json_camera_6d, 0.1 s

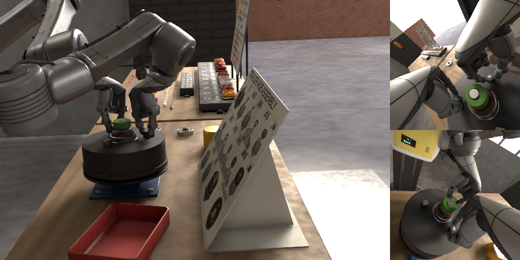R -117 -1 1163, 5 95 30, -64 -20 74, 9, tips 16 34 134, 17 68 136, 7 48 67, -11 47 60. L -202 -12 1213, 4 95 30, -48 28 -83, 9, tips 16 -33 134, 18 -68 135, 7 -48 68, -11 -46 60. Base. Camera 487, -4 -95 -30
{"right": {"position": [-0.117, -0.001, 1.163], "rotation": [-0.768, 0.226, -0.599, -0.638, -0.203, 0.742], "gripper": 0.009, "thumb": [0.016, 0.034, 0.134], "index": [0.017, 0.068, 0.136], "middle": [0.007, 0.048, 0.067], "ring": [-0.011, 0.047, 0.060]}, "left": {"position": [-0.202, -0.012, 1.213], "rotation": [0.877, 0.110, -0.468, -0.479, 0.283, -0.831], "gripper": 0.009, "thumb": [0.016, -0.033, 0.134], "index": [0.018, -0.068, 0.135], "middle": [0.007, -0.048, 0.068], "ring": [-0.011, -0.046, 0.060]}, "base": [0.000, 0.000, 0.000]}

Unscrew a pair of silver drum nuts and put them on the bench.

{"right": {"position": [-0.117, -0.001, 1.163], "rotation": [-0.978, 0.102, -0.181, -0.203, -0.285, 0.937], "gripper": 0.013, "thumb": [0.015, 0.029, 0.134], "index": [0.016, 0.073, 0.136], "middle": [0.007, 0.048, 0.069], "ring": [-0.011, 0.046, 0.062]}, "left": {"position": [-0.204, -0.012, 1.213], "rotation": [0.557, 0.229, -0.799, -0.830, 0.200, -0.521], "gripper": 0.012, "thumb": [0.015, -0.030, 0.134], "index": [0.018, -0.071, 0.135], "middle": [0.007, -0.049, 0.068], "ring": [-0.011, -0.046, 0.061]}, "base": [0.000, 0.000, 0.000]}
